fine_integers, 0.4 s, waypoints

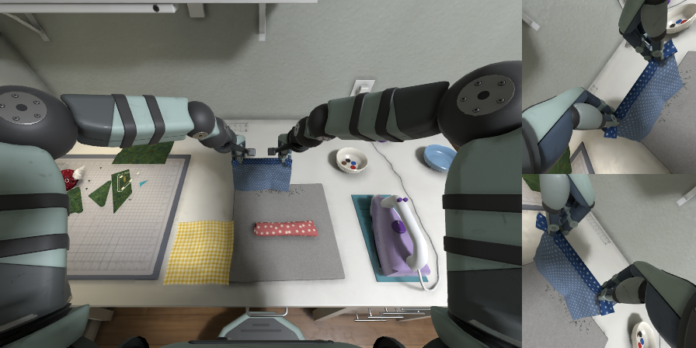R 583 -66 311, -7 7 -99, 98 20 -5, 0, tips 12 35 106, 18 43 106, 3 41 105, -11 38 102. L 578 62 312, -8 -8 -99, -98 20 7, 0, tips 12 -35 106, 17 -44 106, 2 -40 106, -10 -38 103. Base. Head 0 52. Camera 131 0 816, 61 0 -79, 0 -100 0
58313,-6558,31144,-19309,-23492,-218,0,1235,3473,10577,1768,4326,10580,269,4077,10531,-1060,3840,10222,57779,6223,31156,19150,-23448,133,0,1185,-3500,10566,1721,-4395,10602,156,-4024,10633,-1044,-3768,10258,0,0,0,9,9073

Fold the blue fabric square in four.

53311,-4563,31144,-19292,-23475,-261,0,1447,5753,9700,1622,2870,9997,369,3504,10229,-1057,3867,10235,52777,8218,31156,19154,-23453,175,0,1421,-5718,9710,1631,-2913,9983,379,-3238,10202,-1043,-3761,10258,-38,-9,-1,-69,9073
